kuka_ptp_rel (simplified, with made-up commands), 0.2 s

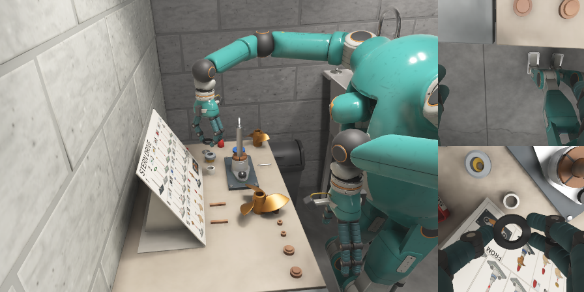R joints 93 51 -78 81 94 -84 -92, 548 -169 936, 1 1 -100, -78 63 0, 33, tips 0 -26 145, 12 24 147, -12 25 147. L joints 54 97 -52 143 -94 75 -27, 276 307 906, 0 0 -100, 0 -100 0, 126, tips 0 75 145, 12 -74 147, -12 -74 147. Torso joints 472. Base. Camera 535 842 1453, -2 -88 -47, -100 5 -5

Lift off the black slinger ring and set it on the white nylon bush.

R: PTP_REL {A1 -2.32, A2 -1.52, A3 -1.25, A4 -1.25, A5 -1.50, A6 2.81, A7 2.76}
R: GRIP(17.8)
L: PTP_REL {A1 -0.13, A2 -0.17, A3 -0.14, A4 -0.07, A5 -0.15, A6 0.02, A7 0.03}
